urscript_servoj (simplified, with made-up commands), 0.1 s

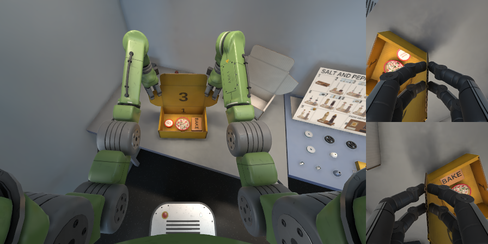R joints -5 16 69 31 126 145 -21, 607 -139 185, 6 7 -100, -86 51 -2, 0, tips 19 -7 146, 18 7 146, -18 8 146, -18 -6 146. L joints -5 18 63 36 66 -150 -82, 609 134 185, 6 -8 -100, 87 50 1, 0, tips 19 7 146, 18 -7 146, -18 -7 147, -18 7 146. Torso joints 691. Base. Head 0 57. Camera 105 0 724, 54 0 -84, 0 -100 0
right: servoj([-0.0823, 0.2852, 1.2001, 0.5349, 2.1965, 2.5352, -0.3739])
right: rq_move(255)
right: set_thumb([0.019, -0.007, 0.146])
right: set_index([0.018, 0.007, 0.146])
right: set_middle([-0.018, 0.008, 0.146])
right: set_ring([-0.018, -0.006, 0.146])
left: servoj([-0.0854, 0.3218, 1.1049, 0.6235, 1.1539, -2.6141, -1.4275])
left: rq_move(255)
left: set_thumb([0.019, 0.007, 0.146])
left: set_index([0.018, -0.007, 0.146])
left: set_middle([-0.018, -0.007, 0.147])
left: set_ring([-0.018, 0.007, 0.146])
set_torso([0.691])
set_base([0.000, 0.000, 0.0000])
set_head([-0.0016, 0.9943])

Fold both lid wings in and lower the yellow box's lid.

right: servoj([-0.0926, 0.2571, 1.1945, 0.5923, 2.1680, 2.5653, -0.2222])
right: set_thumb([0.019, 0.003, 0.141])
right: set_index([0.018, -0.006, 0.140])
right: set_middle([-0.018, -0.008, 0.139])
right: set_ring([-0.018, 0.010, 0.139])
left: servoj([-0.0975, 0.2824, 1.1588, 0.6072, 1.1179, -2.5869, -1.2869])
left: set_thumb([0.019, -0.004, 0.140])
left: set_index([0.018, 0.007, 0.138])
left: set_middle([-0.018, 0.010, 0.138])
left: set_ring([-0.018, -0.008, 0.138])
set_base([0.000, 0.000, -0.0003])
